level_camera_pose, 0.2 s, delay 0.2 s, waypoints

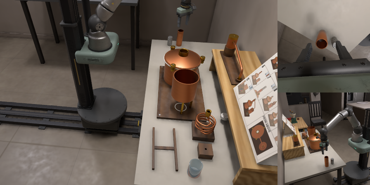R 318 716 1529, 0 100 0, -84 0 -54, 62. Base. Camera 1596, 1 67 75, 100 -1 0
R580679632500600500416500446062 B500500500

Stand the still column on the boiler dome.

R579685638500600500416500446063
